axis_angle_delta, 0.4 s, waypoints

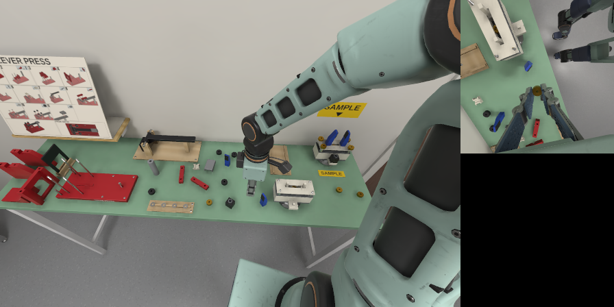R 328 184 135, 1 0 -100, -99 -13 -1, 20. Base. Camera -7 157 711, 61 18 -77, 29 -96 0

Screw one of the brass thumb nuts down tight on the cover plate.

position: 1.4 -3.4 1.7; rotation: -0.01 0.01 1.00 43.0; gripper: 1.2
